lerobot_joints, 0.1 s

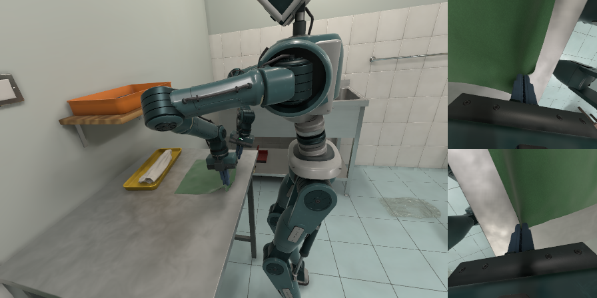R joints 81 30 -128 131 38 -72 27, 286 -113 856, 26 1 -97, 97 3 26, 2. L joints 88 29 -127 121 72 -58 8, 284 113 857, -9 0 -100, -100 -2 9, 2. Torso joints 473. Base. Camera 55 773 1330, 29 -86 -42, -96 -27 -10
{"right_j1.pos": 81.0, "right_j2.pos": 29.5, "right_j3.pos": -128.4, "right_j4.pos": 131.5, "right_j5.pos": 38.1, "right_j6.pos": -71.6, "right_j7.pos": 26.9, "right_grip.pos": 2, "left_j1.pos": 87.7, "left_j2.pos": 29.1, "left_j3.pos": -127.3, "left_j4.pos": 121.5, "left_j5.pos": 71.7, "left_j6.pos": -58.5, "left_j7.pos": 8.1, "left_grip.pos": 2, "t1.pos": 472.7, "forward.pos": 0.0, "left.pos": 0.0, "turn_left.pos": 0.0}

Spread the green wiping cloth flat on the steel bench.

{"right_j1.pos": 79.2, "right_j2.pos": 29.6, "right_j3.pos": -128.2, "right_j4.pos": 131.2, "right_j5.pos": 36.7, "right_j6.pos": -72.3, "right_j7.pos": 27.0, "right_grip.pos": 2, "left_j1.pos": 86.8, "left_j2.pos": 28.7, "left_j3.pos": -127.4, "left_j4.pos": 119.8, "left_j5.pos": 72.9, "left_j6.pos": -57.9, "left_j7.pos": 6.7, "left_grip.pos": 1, "t1.pos": 472.0, "forward.pos": 0.0, "left.pos": 0.1, "turn_left.pos": 0.0}
